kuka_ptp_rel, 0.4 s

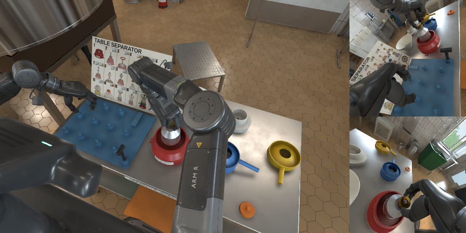R joints 111 -8 -114 63 114 -112 173, 468 -3 192, 0 0 -100, -34 -94 0, 27, tips 15 24 124, 24 67 125, 6 66 125, -10 42 57, -22 42 52. L joints 24 81 -10 118 96 -67 -15, 398 332 194, 1 0 -100, -71 70 0, 42, tips 15 -18 125, 23 -75 126, 6 -75 125, -10 -40 66, -22 -39 59. Torso joints 257. Base. Camera 62 -188 810, 56 23 -79, 39 -92 1

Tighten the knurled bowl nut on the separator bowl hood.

R: PTP_REL {A1 -0.76, A2 0.54, A3 1.73, A4 0.96, A5 -2.74, A6 -0.79, A7 -1.39}
R: GRIP(30.2)
R: SET_thumb({thumb_x -2.0, thumb_y -7.7, thumb_z 1.1})
R: SET_index({index_x 0.9, index_y 7.3, index_z 1.4})
R: SET_middle({middle_x 0.1, middle_y 3.9, middle_z 0.9})
L: PTP_REL {A1 0.22, A2 0.09, A3 -0.30, A4 -0.01, A5 0.05, A6 0.11, A7 -0.01}
